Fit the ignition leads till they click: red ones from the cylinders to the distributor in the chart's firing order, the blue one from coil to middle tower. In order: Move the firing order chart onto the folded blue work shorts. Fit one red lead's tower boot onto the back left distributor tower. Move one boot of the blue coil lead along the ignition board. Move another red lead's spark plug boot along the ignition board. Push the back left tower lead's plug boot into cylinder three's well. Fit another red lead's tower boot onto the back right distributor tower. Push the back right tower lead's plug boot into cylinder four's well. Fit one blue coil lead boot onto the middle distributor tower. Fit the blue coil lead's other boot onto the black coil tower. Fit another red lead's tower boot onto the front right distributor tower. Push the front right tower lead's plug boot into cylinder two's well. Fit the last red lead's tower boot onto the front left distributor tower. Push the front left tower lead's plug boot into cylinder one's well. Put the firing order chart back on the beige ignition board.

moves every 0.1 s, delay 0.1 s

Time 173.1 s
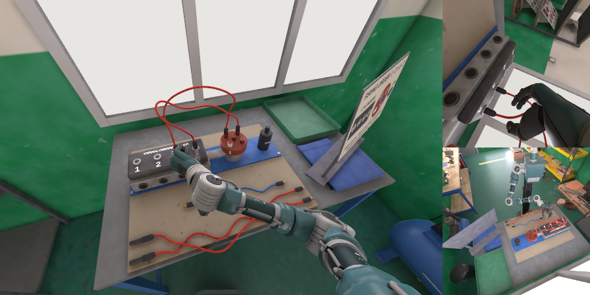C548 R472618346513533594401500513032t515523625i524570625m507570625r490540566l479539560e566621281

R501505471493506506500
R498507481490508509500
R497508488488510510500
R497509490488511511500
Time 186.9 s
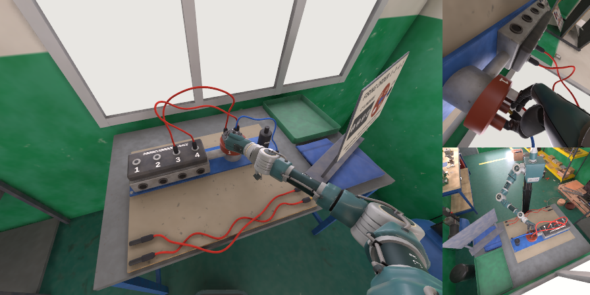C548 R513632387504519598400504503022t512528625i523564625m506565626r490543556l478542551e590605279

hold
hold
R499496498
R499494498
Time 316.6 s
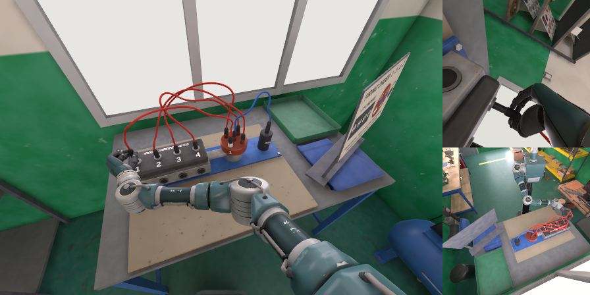C548 R415627354506519598400497506013t514532624i524560625m507561626r490543556l478542551e518604298

hold
hold
hold
R500503499t502514496i498492498m499496499
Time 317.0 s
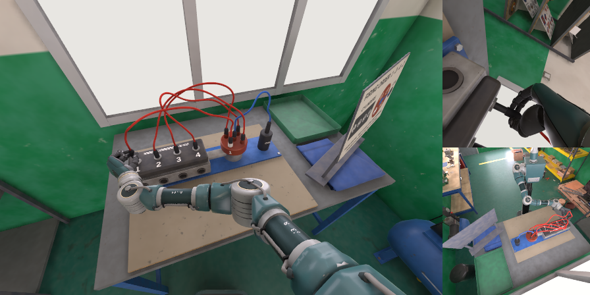C548 R415627354506519598400496507013t514532624i524560625m507561626r490543556l478542551e518605297

R500507499t502510497i499493498m499498499
R500509499t501508498i499494499
R501508499t501506499i499495499r500500501
R501506499t502505499l501500501
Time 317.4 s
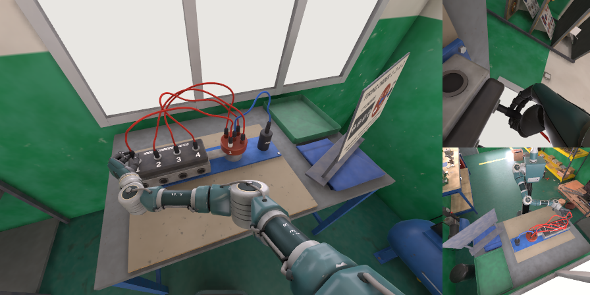C548 R415629355506518598400496506014t514532624i524561626m506562626r490543556l478542551e518606297

Ri499496498m500498499r500499502l501499502
Rr500499502
Rt502504499i500497499r500499502l500499502
R501502499t502506499i500495499m500496499r500499503l500499502
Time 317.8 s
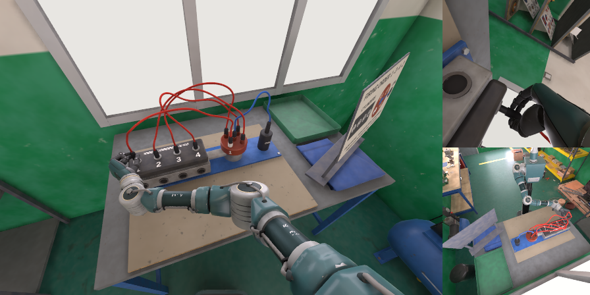C548 R415630354506518598400496507015t514531624i523561625m506562626r490542558l479541553e518607296

R501505499t503516495i499491497m500492497
R501509500t504526490i498486495m499487494r499500500
R501512500t505531487i497484494m499486493r500501498l500501498e499509492
R502514500t506531487i497483494m499485493r500501497l501501498e499512490
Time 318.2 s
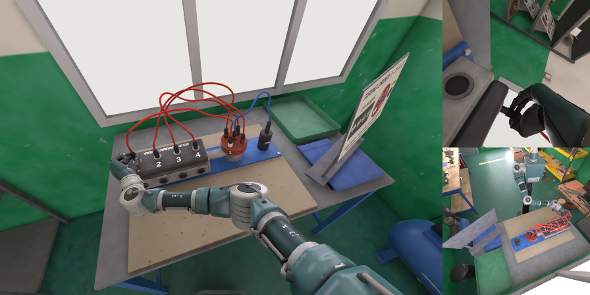C548 R415631355505518598400496506013t512532624i523560625m506561626r490541560l478540555e517607296

R502517500t508530487i498483493l501501498
R502518500r500501498l500501498
R502518500r500501498
R502516500
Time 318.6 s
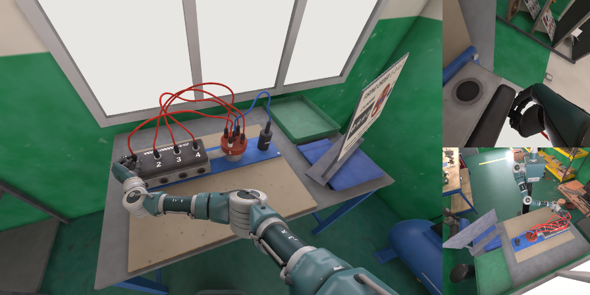C548 R415636355505518598400495506012t512533624i524559625m505561626r490543557l478541552e517611293

R502515500t507530487i497485494
hold
hold
hold
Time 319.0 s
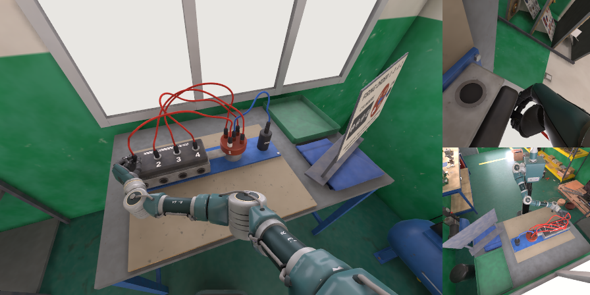C548 R415637355505517598400494506012t509533624i523559625m505561626r490543556l478542551e516611293

R502507500
R502503500
R502499500
R501496500
R501498500
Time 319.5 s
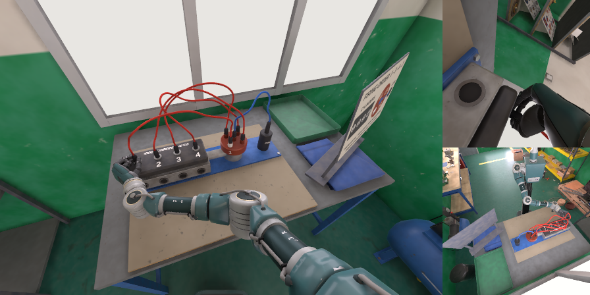C548 R415636355505518598400495506012t510533624i523559625m505561626r490543556l478542551e517611293

R501501500
R501502499t506530487
Rt505527489i498486494m500486493
Rt506530487i498484494m500485492
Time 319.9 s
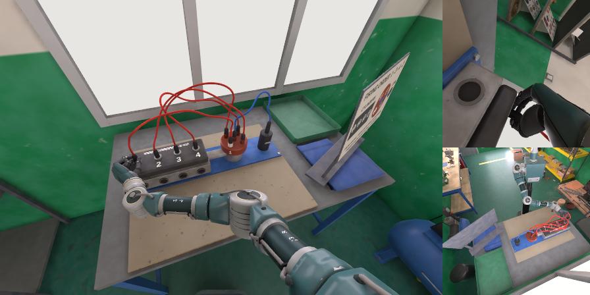C548 R415636355506518598400496506012t511533624i524560625m505561626r490543556l478542551e517611293

hold
Rt504523492i498488496m500488495
Rt501508498i499496499m500496499
R501501499t500499500i499501500m500501500
Rt500499500i499501500m500501500
Rt500499500i500502500m500502500
Rt500498500i500502500m500502500
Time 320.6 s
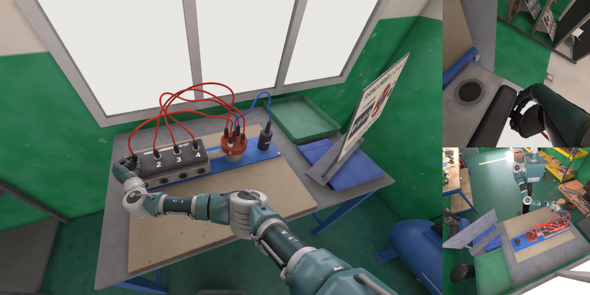C548 R415636354506519598400496506017t510531624i524562626m505563626r490543556l478542551e517611293

Rt501495499i500505499m500505499r500499501l500499501
Rt503490500i500512499m500510499r500500503l500500503
Rt503487500i500517499m501513499r500499504l500499503
Rt503490501i500513500r500497504l501497504
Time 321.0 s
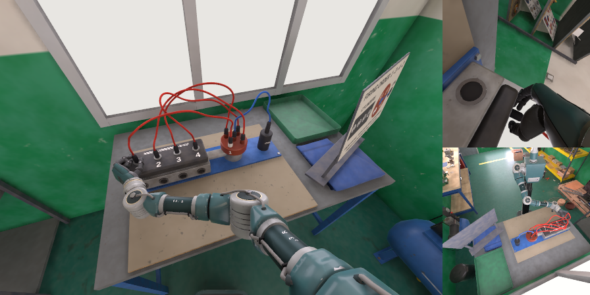C548 R416636354506519598400496507032t512524624i524570625m505571625r490542558l478541553e517611292

Ri500505500r500497504l501498505
Ri500499500r500498504l500500503
Ri500498501r500500502l500501503
Rr500500502
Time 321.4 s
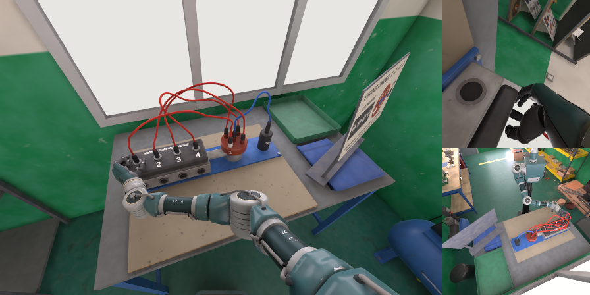C548 R416636354506519598400496507047t514516625i524578625m506578625r490539563l478539558e517611292

R500498497
R500495493r500500502l501499501
R500492489r500501501
R500489486r500501501
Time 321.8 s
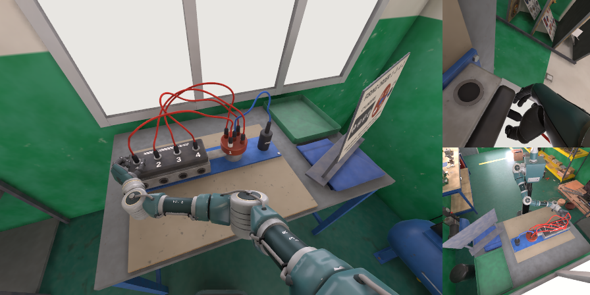C548 R415634352506519598400496506047t514516625i524578626m506578625r490540566l479539560e518611292

R499486484
R499481480e501498503
R500476475e501498503
R502474469e502500501
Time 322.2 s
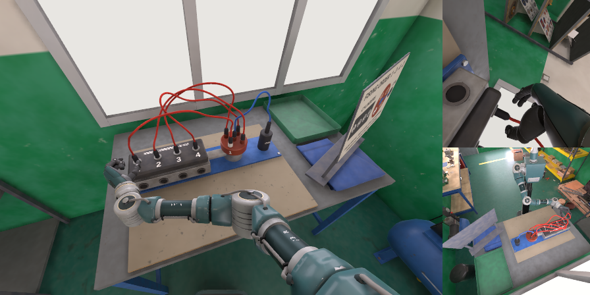C548 R415628345505519598400496506047t514516625i524577626m506578625r490540566l479539560e518611293

R505476463e502503498
R510480456e504507495
R516482453500501500500e508514490
R528483462498501499500e518514492
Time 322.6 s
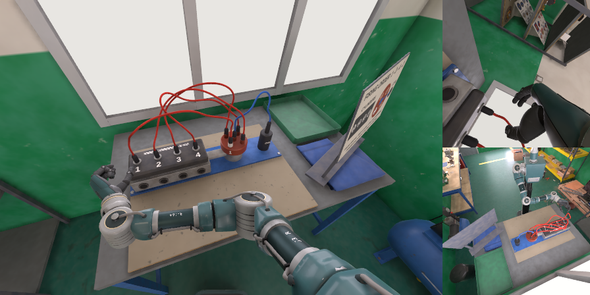C548 R418619329505519598400496506047t514516625i524577626m506578625r490540566l479539560e520612292

R541484476495501498500e529509499
R549485494492500497500e538501507
R553487507491500496500e544495511
R553487513491501496500e546490512
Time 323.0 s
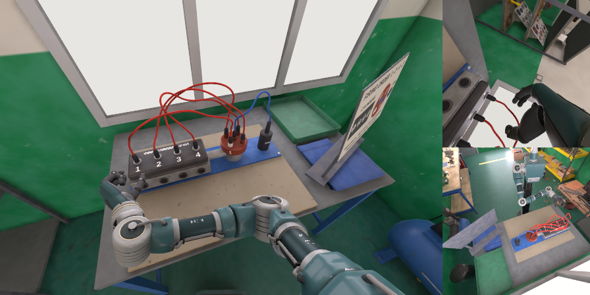C548 R435613322506527596400500506047t514516625i524577626m506578625r490540566l479539560e531616292

R553488514491501496500
R552488514490500496500
R552487514490500496500
R552484515491500496500
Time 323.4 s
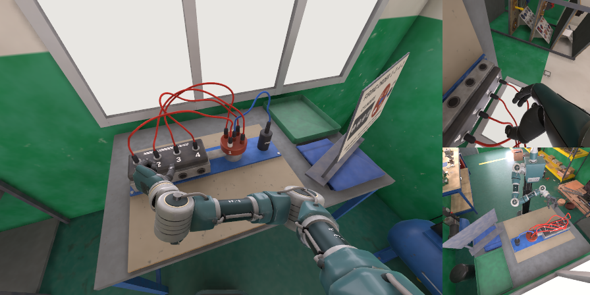C548 R457608327507540592400506505047t515516625i524577626m506578625r490540566l479539560e551612296

R550482515491501496500
R548480516490503497500
R546477516490505499500
R545474516490507501500
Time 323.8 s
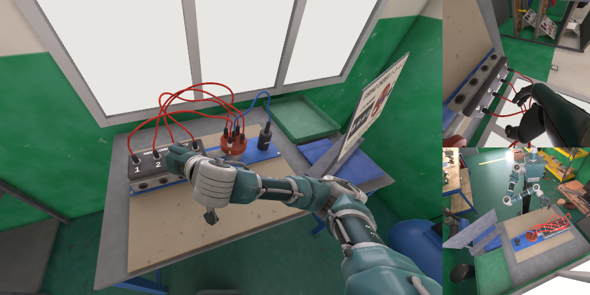C548 R478601334511552585401511506047t515516625i524577626m506578625r490540566l479539560e570603297

R543472516490508501500
R542470517491509502500
R541469518491509502500
R541468518490509502500
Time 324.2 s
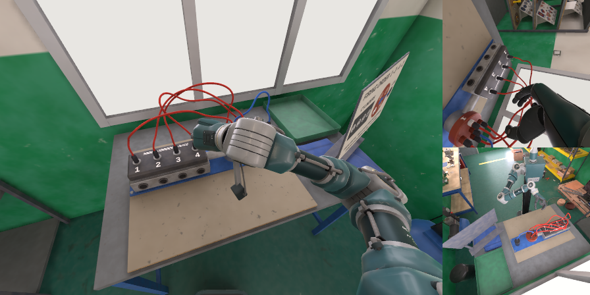C548 R497590341518563575402510516047t515516625i524577626m506578625r490540566l479539560e583592296

R541468518490509502500
R541468518491509502500
R540468518491508502500
R541469518490508502500
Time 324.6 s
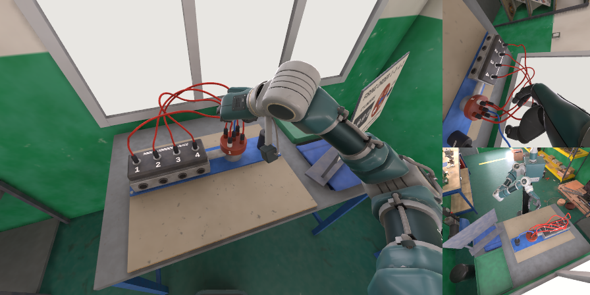C548 R515577348525574563404510527047t515516625i524577626m506578625r490540566l479539560e591582294

R541470519490509502500
R537473518491508505500
R533476517491507508500
R528480514491507512500
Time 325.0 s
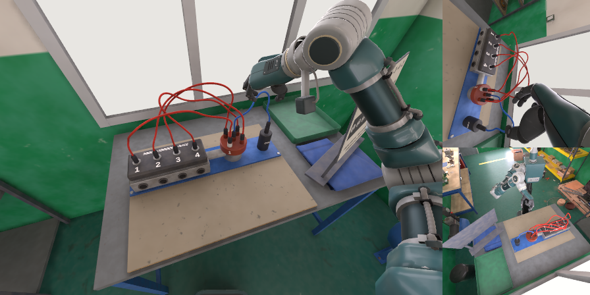C548 R532565356526583549407508536047t515516625i524577626m506578625r490540566l479539560e595573294

R525483513491506514500
R523485512492506516500
R523486512492506516500
R523487512491506516500
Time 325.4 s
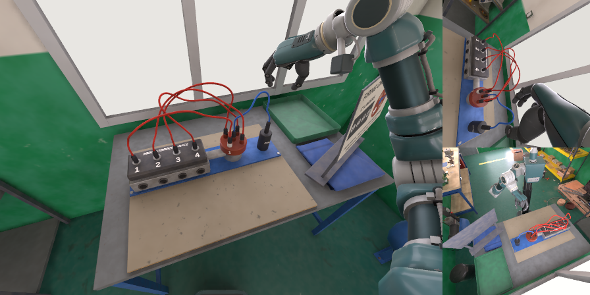C548 R542559361510593535410493544047t515516625i524577626m506578625r490540566l479539560e597571292

R523486513491506516500
R523486513492506516500
R523487513492506516500
R523488513491506516500
